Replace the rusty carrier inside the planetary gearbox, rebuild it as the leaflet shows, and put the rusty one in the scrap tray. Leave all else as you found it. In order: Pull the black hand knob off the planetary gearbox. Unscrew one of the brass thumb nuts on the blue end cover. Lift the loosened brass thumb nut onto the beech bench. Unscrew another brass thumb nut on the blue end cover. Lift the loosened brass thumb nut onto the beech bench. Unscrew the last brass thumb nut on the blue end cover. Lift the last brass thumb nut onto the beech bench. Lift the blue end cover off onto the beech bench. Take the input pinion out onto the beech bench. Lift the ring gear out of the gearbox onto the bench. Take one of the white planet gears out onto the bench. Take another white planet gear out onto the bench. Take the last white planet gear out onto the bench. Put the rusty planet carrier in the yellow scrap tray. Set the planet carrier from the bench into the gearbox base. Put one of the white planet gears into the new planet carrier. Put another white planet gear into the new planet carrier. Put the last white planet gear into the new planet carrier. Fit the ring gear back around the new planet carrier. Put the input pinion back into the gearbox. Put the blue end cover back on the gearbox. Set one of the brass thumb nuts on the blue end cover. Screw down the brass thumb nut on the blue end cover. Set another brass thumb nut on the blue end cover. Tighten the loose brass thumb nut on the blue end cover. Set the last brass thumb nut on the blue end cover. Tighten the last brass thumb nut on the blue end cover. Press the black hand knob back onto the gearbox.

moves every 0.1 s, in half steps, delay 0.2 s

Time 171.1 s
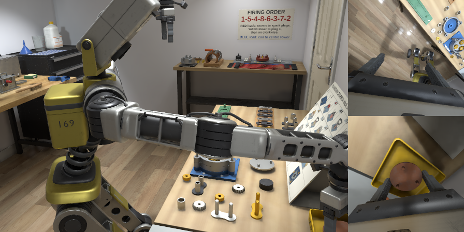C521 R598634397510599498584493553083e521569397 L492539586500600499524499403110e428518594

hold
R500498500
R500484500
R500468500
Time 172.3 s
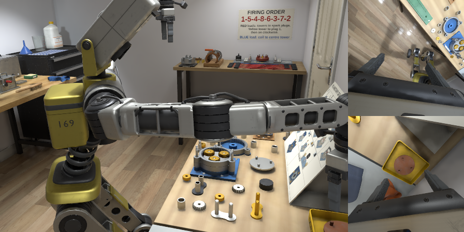C521 R597608397510599498584493554095e520558397 L491539586500600499524499403110e428518594

R463460545500498502500
R453472560500498504500
R445484572
R440496579
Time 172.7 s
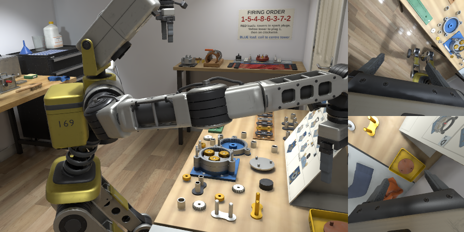C521 R592595404508600498583494555095e517550395 L491539586500600499524499403110e428518594

R440508583502498504500
R442516585e494494494
R447524586502498504500e500494504
R451530588e509500511
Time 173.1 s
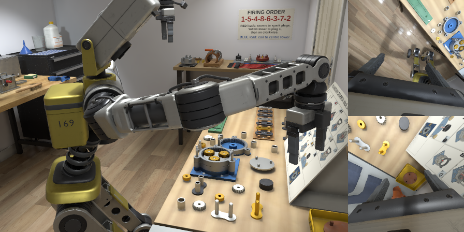C521 R579594421507600498583496556095e512548389 L491539586500600499524499403110e428518594

R459536589502498504500e518500523
R467540591
R477544592500498504500
R487546591
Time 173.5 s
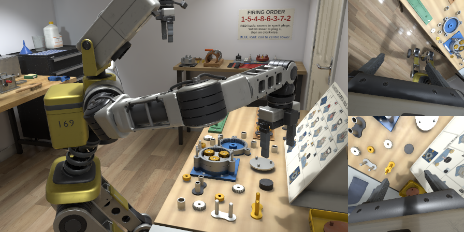C521 R568600441504600499582497557095e514548392 L491539586500600499524499403110e428518594

R499548590502500502500
R511548589502498502500
R521548587
R528548582500500502500
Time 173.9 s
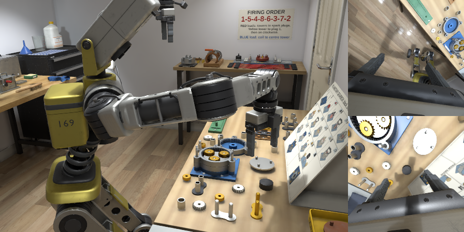C521 R565610461502600499582499557095e521550404 L491539586500600499524499403110e428518594

R529544568502500502500
R526540554502498502500
R519536535
R512532519
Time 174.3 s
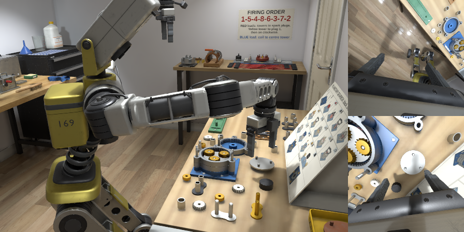C521 R571621479500600500582500558095e528556422 L491539586500600499524499403110e428518594

R505518508
hold
hold
hold
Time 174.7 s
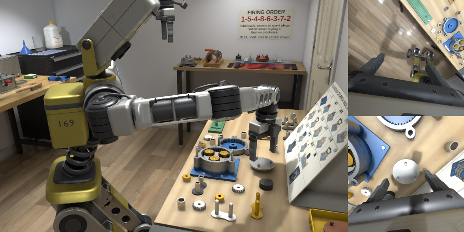C521 R573627484500600500581500558095e529560429 L491539586500600499524499403110e428518594

R502500500
hold
R500500500500486500500
R498498500500460500500e498494498
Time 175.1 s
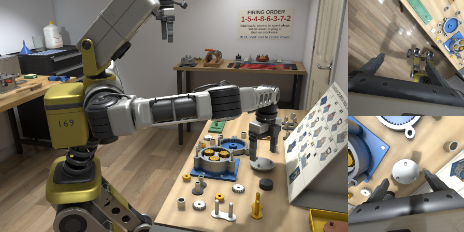C521 R574627484500600500581500558095e529560429 L491539586500600499524499403110e428518594

R498500500500436500500
R500502502500416500500
R500508500500408500500
R500508500500408500500
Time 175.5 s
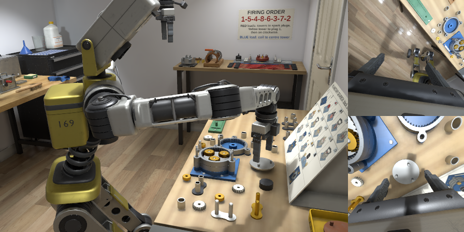C521 R573627484500600500562500579095e529560429 L491539586500600499524499403110e428518594

R500514500500426500500
R500524500500454500500
R500530500500478500500
R500530500
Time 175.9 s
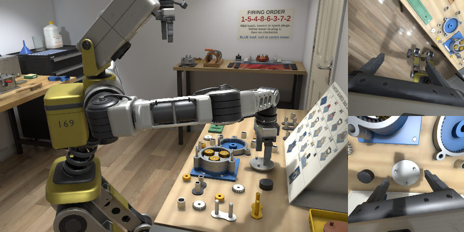C521 R573630484500600500498500600095e529563428 L491539586500600499524499403110e428518594

R500522500
hold
hold
R498500500
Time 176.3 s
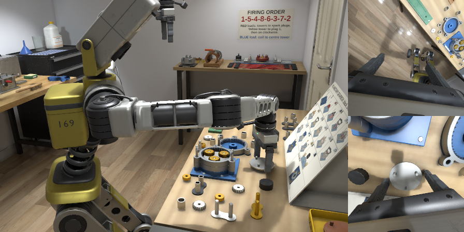C521 R573635484500600500492500600095e530566429 L491539586500600499524499403110e428518594

hold
R500500500
R500500500500500500460
R500500500500500500460
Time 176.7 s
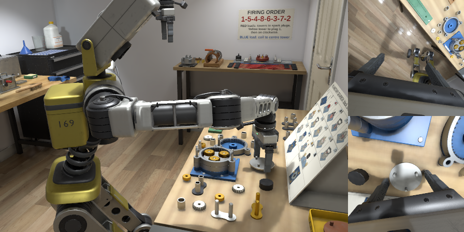C521 R573635484500600500492500600095e530566429 L491539586500600499524499403110e428518594

R500500500500500500460
R500500500500500500490
R500494500500500500490
R500484500500500500490
R498468500
R492454501
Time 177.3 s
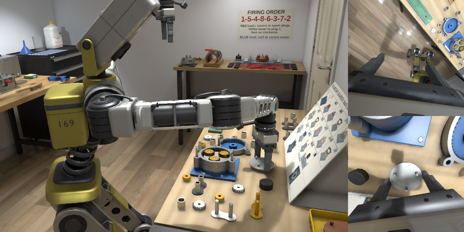C521 R573635484500600500492500600083e530566429 L492539586500600499524499403110e428518594

R480440500500496500500
R462432499500494500500e492454475
R440430497500494500500e489450467
R423434496500494500500e485456457
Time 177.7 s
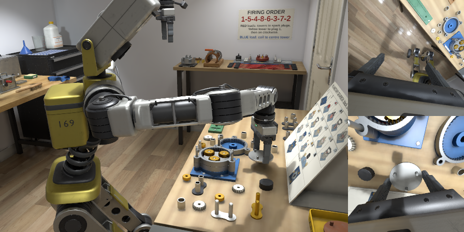C521 R571626484500600500491500600083e529561426 L492539586500600499524499403110e428518594

R415442497500494500500e485462461
R411450497500494502500e483464465
R415462497500494502500
R423478496500494502500
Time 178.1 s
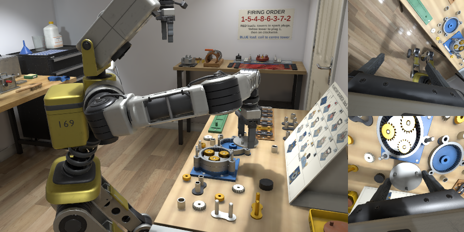C521 R555612484501600500486500599083e526551418 L492539586500600499524499403110e428518594

R436494497500494500500
R450512498500494500500
R464530499500494502500
R476542500500494502500
